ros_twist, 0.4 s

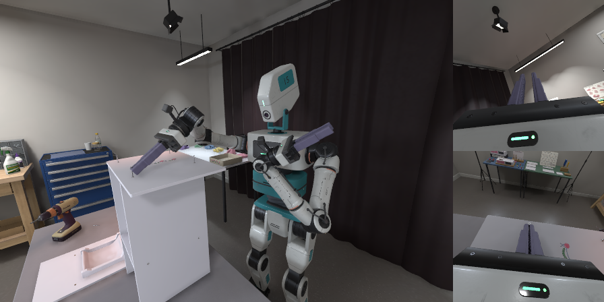R 758 -104 531, 82 -11 -57, -14 -99 0, 2. L 342 313 631, -9 83 55, 92 28 -26, 18. Base. Camera 970 481 703, -71 -67 -22, -68 73 -3

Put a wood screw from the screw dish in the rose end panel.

right_twist: {linear: {x: 0.000, y: 0.001, z: -0.009}, angular: {x: 0.00, y: 0.00, z: 0.00}}
right_gripper: {position: 0.000}
left_twist: {linear: {x: 0.000, y: 0.000, z: 0.000}, angular: {x: 0.00, y: 0.00, z: 0.00}}
left_gripper: {position: 0.018}
cmd_vel: {linear: {x: 0.000, y: 0.000}, angular: {z: 0.000}}
